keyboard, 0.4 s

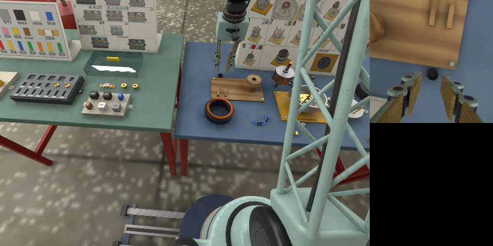R 197 577 710, 1 100 0, -100 1 7, 39. Base. Camera 1443, 0 85 53, 100 0 0

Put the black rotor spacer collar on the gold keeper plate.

> a1 f7 x1
